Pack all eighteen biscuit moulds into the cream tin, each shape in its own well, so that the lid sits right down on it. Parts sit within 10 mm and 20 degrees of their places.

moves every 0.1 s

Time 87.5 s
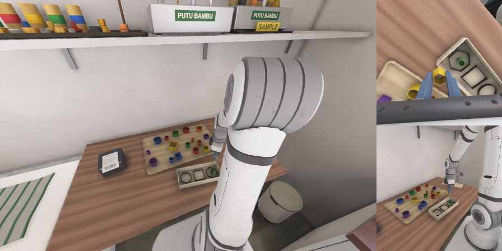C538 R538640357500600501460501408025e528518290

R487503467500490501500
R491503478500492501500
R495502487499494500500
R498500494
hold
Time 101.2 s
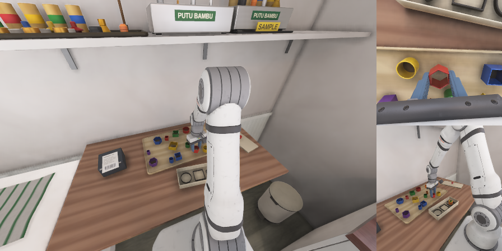C538 R513650382501600500413501450037e520527316

R508469485500502500500
R515474473500504500500
R523484460500507500500
R527493452500509500500
R529500448500510500500
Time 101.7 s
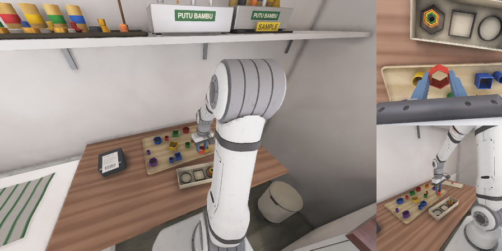C538 R521640368500600501409501458037e524520298

R528502449499510500500
R524503456499510500500
R520503464499510500500
R514503476500508500500
R509502485500506499500
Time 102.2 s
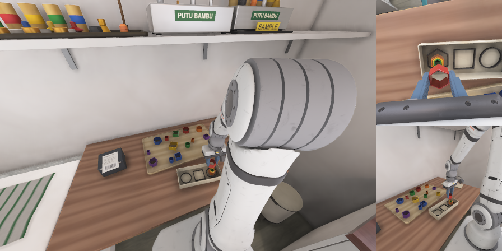C538 R532641348500600501404500473037e526517282

hold
R501500498
R500500500499500500500
hold
hold
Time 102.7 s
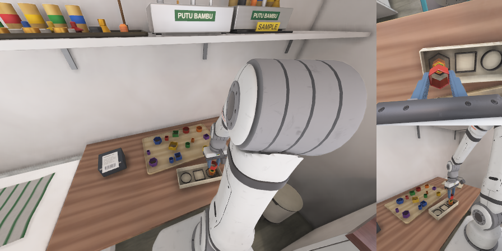C538 R533641346501600500403501476037e526517281

hold
hold
R500506500
R501512500500501500500
R501518499
R500519499
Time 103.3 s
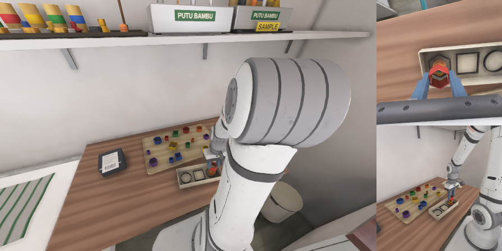C538 R534645346501600500403501477037e526518285

R499519499
R499519501
R500517500
R500515500500500500509
R500509499
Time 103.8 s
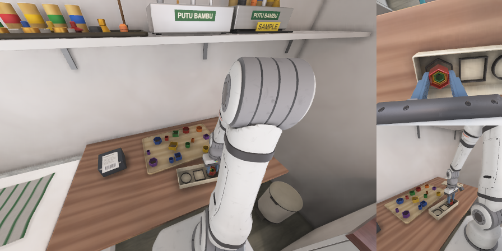C538 R533654346500600500403500477039e527519294

hold
hold
hold
hold
R500495501
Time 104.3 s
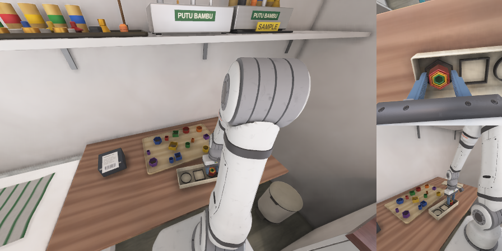C538 R533655346500600500403500477046e527520295

R500489501
R499481500
R496477500500499500509
R484479503500497500500
R470485506500494500500
